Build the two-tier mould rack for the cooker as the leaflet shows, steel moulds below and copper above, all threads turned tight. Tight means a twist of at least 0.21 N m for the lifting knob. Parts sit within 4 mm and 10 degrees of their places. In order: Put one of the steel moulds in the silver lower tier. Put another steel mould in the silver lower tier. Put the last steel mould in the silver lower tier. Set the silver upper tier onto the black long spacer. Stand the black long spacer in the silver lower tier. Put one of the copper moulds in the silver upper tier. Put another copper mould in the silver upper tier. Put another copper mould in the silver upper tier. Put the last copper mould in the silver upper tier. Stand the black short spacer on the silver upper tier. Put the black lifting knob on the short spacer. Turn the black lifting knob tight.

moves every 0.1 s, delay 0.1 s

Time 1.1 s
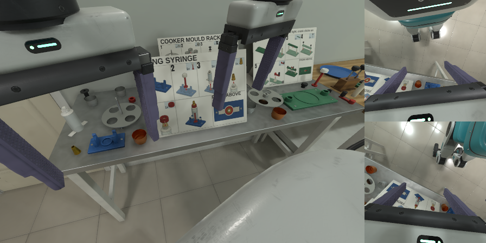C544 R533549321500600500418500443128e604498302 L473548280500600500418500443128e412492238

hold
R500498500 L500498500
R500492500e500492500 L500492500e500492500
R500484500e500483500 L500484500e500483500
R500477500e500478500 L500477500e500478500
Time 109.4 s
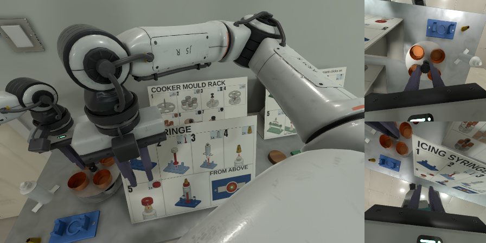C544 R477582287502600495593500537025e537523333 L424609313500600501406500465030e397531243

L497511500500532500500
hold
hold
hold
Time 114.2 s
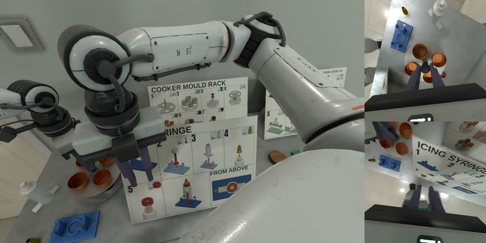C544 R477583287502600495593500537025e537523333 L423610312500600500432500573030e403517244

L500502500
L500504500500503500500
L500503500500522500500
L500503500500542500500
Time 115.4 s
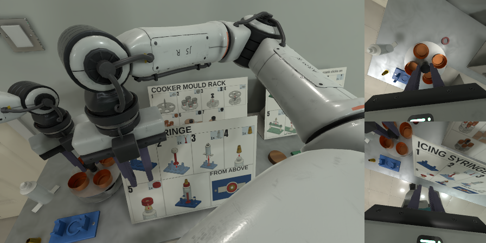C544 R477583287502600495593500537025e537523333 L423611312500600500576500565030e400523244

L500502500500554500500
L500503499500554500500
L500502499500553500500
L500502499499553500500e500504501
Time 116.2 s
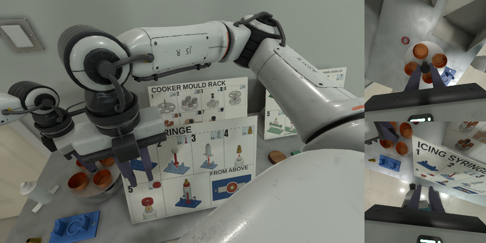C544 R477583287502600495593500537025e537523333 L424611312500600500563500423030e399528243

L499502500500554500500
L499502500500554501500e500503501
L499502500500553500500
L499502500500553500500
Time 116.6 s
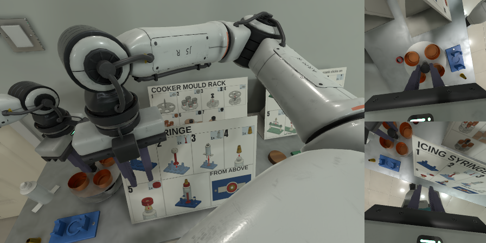C544 R477583287502600495593500537025e537523333 L424611312500600500489500401030e398530243

L499502500500554501500
L499503500500554501500
L499502500500553500500e500502501
L500502500500553500500
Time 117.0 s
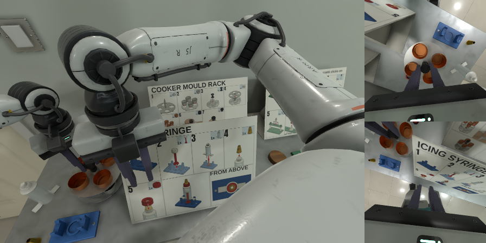C544 R477583287502600495593500537025e537523333 L423611312500600500421500438030e397531242

L500502500500554500500
L500502500500550500500
L500502500500531501500
L500502500500512500500
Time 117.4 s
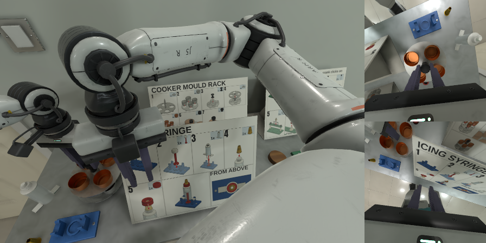C544 R477583287502600495593500537025e537523333 L424611312500600500400500507030e397532242

hold
hold
L500502500500500501510
hold
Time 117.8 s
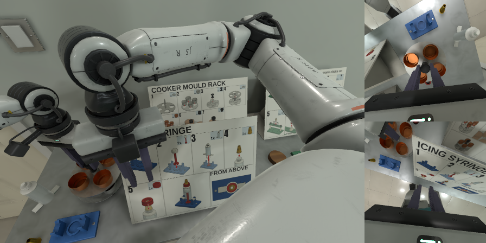C544 R477583287502600495593500537025e537523333 L423611312500600500401500511030e397532242

hold
hold
L500501500500496500500
L500500500500477500500
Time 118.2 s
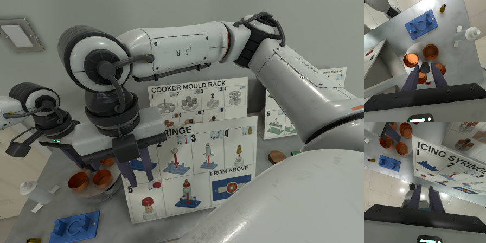C544 R477583287502600495593500537025e537523333 L424612312499600500401499511040e397533242

L500499500500456500500
L500499500500447500500e501494500
L500499500500445500500
L500499500500445500500
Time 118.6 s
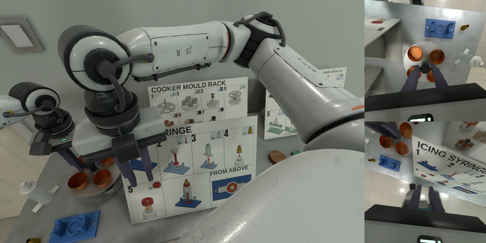C544 R477583287502600495593500537025e537523333 L423611312499600500414499449040e398531242

L500499501501445500500
L500499500501444500500
L500499500500444500500
L500500500500445499500e501494500
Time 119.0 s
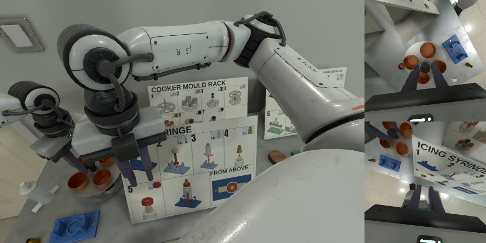C544 R477582287502600495593500537025e537523333 L424611312499600500480500402040e398530242

L500500500500445499500
L500499500501445500500
L500500500500445500500
L500500500500445500500
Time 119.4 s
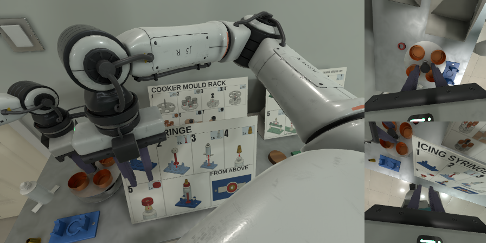C544 R477583287502600495593500537025e537523333 L424611312500600500559500419040e398528243

L500500500500445500500
L500500500500444500500
L500500500501444500500e502492501
L500500500501445500500
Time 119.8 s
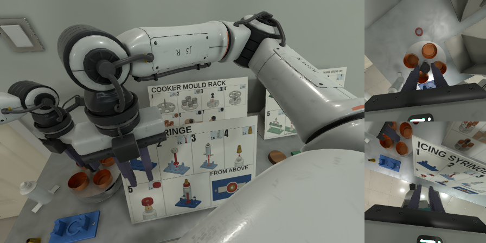C544 R477583287502600495593500537025e537523333 L424611312500600500599500490040e399527243

L500500500500445500500
L500500500500445500500
L500500500500445500500
L500500500500445500500
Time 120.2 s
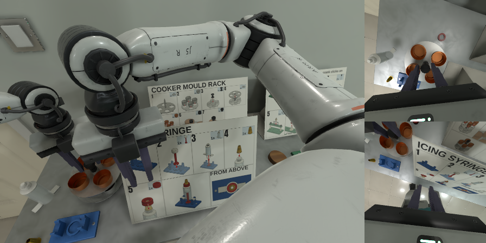C544 R477583287502600495593500537025e537523333 L423611312500600500575500566040e400524243

L500500500500445500500
L500500500500445500500e504491501
L500500500500444500500
L500500500500444500500
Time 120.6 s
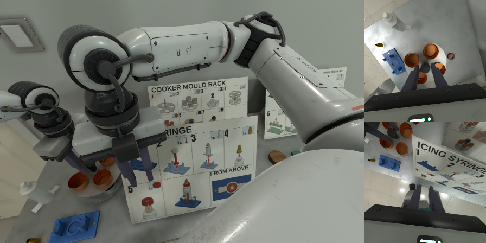C544 R477583287502600495593500537025e537523333 L423611312500600500501500600040e401521244

L500500500500447500500
L500500500500459500500
L500500500500473500500
L500500500500486500500
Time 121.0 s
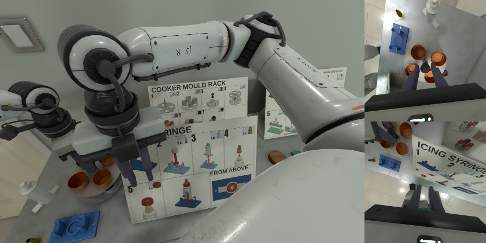C544 R477583287502600495593500537025e537523333 L423611312500600500437500578040e403518244

hold
hold
L500500500500501500481
hold
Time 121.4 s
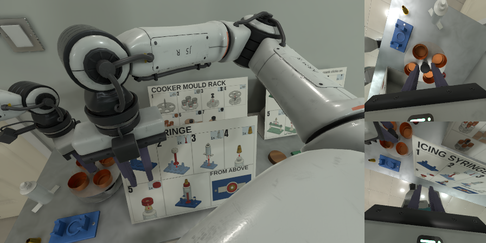C544 R477583287502600495593500537025e537523333 L423611312500600500431500573040e403518244

L500500500500500500500
hold
hold
hold
L500500500500504500500
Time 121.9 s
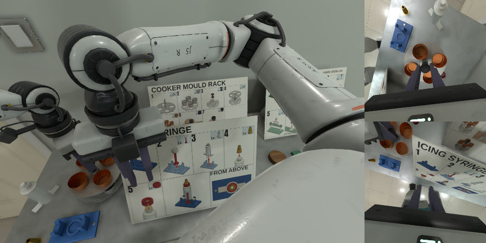C544 R477583287502600495593500537025e537523333 L424611312500600500431500573030e403518244

L500500500500522500500
L500501500500542500500
L500501500500552500500
L500501500500554500500
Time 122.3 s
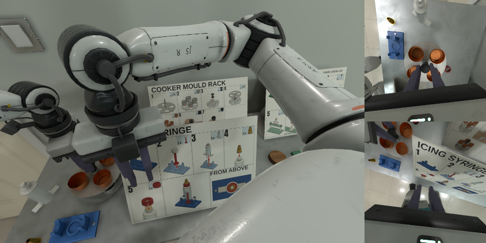C544 R477583287502600495593500537025e537523333 L424611312500600500468500595030e402519244

L500502500500554500500
L500502500500553500500
L500503500500553500500e499504500
L500503500500554501500
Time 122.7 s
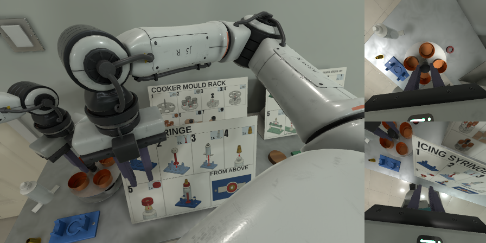C544 R477583287502600495593500537025e537523333 L424611312500600500546500589030e400523243

L500503500500554501500
L500503500499554500500
L500503500499554500500
L500503500500553501500
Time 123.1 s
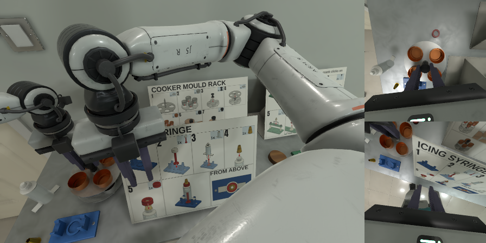C544 R477582287502600495593500537025e537523333 L424611312500600500596500528030e399524243

L500503500500553501500
L500503500500554501500
L500503500500554501500
L500503500500554501500
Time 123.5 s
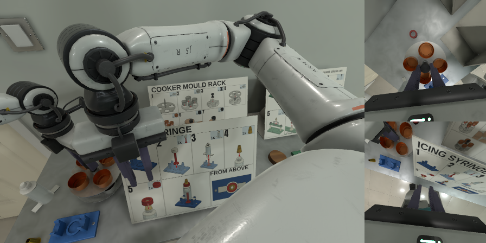C544 R477582287502600495593500537025e537523333 L423611312500600500587500450030e398527243

L500503500500554501500e501502502
L500503500500554501500
L500503500500553501500
L500503500500553501500
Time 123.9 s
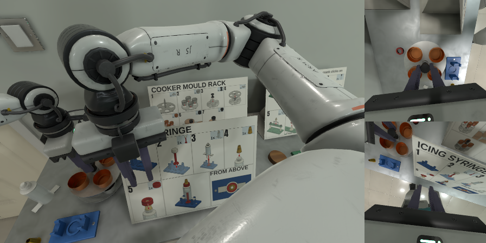C544 R477583287502600495593500537025e537523333 L423611312500600500524500403030e398529243

L500503500500554501500
L500503500500554500500
L500503500500554500500
L500503500500554500500
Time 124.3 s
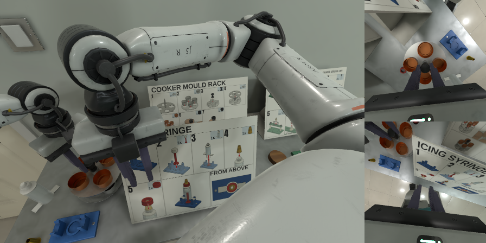C544 R477583287502600495593500537025e537523333 L423611312500600500446500416030e398530243

L500503500500554500500e500500500
L500503500500553500500
L500503500500553500500
L500503500500550500500
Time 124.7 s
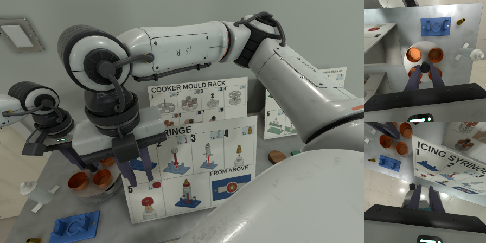C544 R477583287502600495593500537025e537523333 L423611312500600500402500480030e398531243

L500503500500532500500
hold
hold
hold
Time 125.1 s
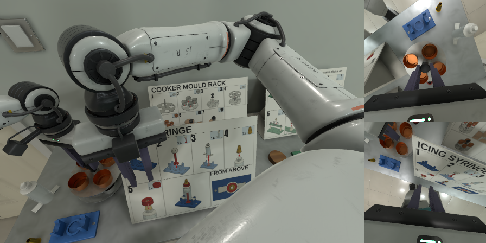C544 R477583287502600495593500537025e537523333 L423611312500600500402500519030e397532242

L500503500500500500510
hold
hold
hold
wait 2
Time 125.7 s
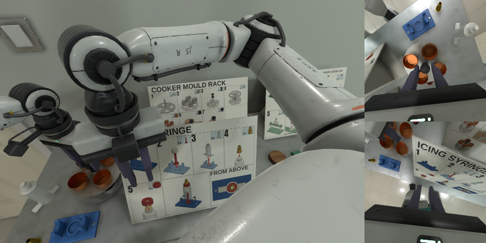C544 R477583287502600495593500537025e537523333 L423612312500600500402500519040e397532242

L500499500500487500500
L500499500500465500500
L500499500500450500500
L500499500500445500500
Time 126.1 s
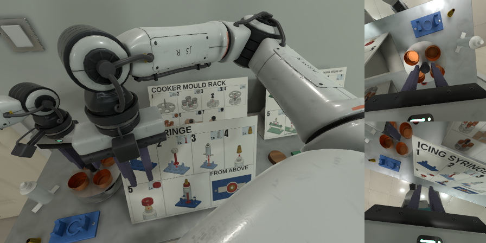C544 R477583287502600495593500537025e537523333 L423612312500600500401500485040e397532242

L500499500500445500500
L500499500500445500500e501494500
L500499500500445500500
L500499500500444500500
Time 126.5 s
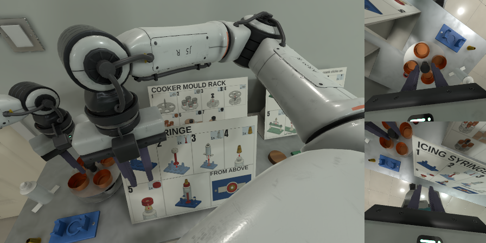C544 R477583287502600495593500537025e537523333 L423611312500600500445500417040e398531243

L500500500500444500500
L500500500501445500500
L500500500501445500500
L500500500500445500500e501493499
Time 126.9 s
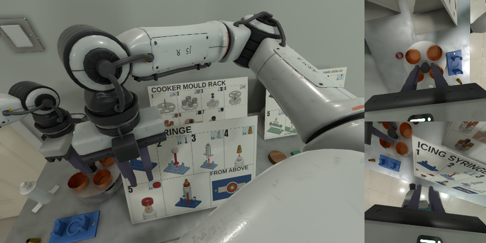C544 R477583287502600495593500537025e537523333 L423611312499600500525500403040e398529243

L501500500500445500500
L500500500500445500500
L500500500501445500500
L499500500501444500500
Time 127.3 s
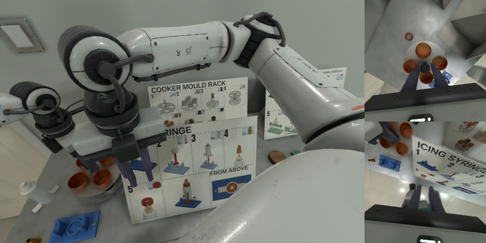C544 R477583287502600495593500537025e537523333 L423611312500600500588500453040e399527243

L500500500500444500500
L500500500500445500500e503492501
L500500500500445500500
L500500500501445500500
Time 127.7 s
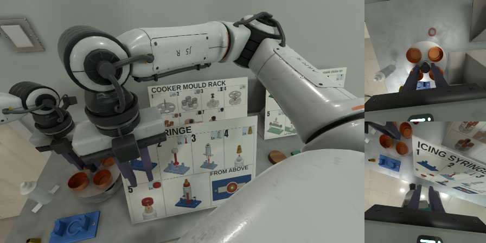C544 R477583287502600495593500537025e537523333 L423611312499600500594501534040e400525243

L500500500501445500500
L500500500500445500500
L501500500500445500500
L500500500500444500500
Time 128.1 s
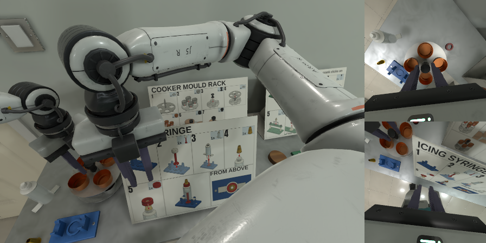C544 R477583287502600495593500537025e537523333 L423611312500600500538500592040e400523244

L500500499500444500500e504491501
L500500500500445500500
L500499500500453500500
L500500500500466500500
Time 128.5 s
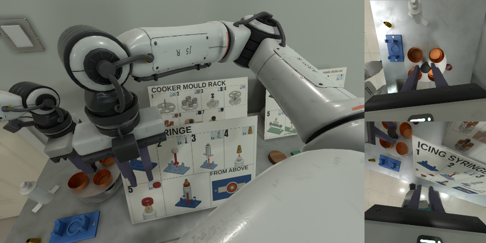C544 R477583287502600495593500537025e537523333 L423611312499600500458500591040e402519244

L500500500500480500500
L500500500500491500500
hold
hold
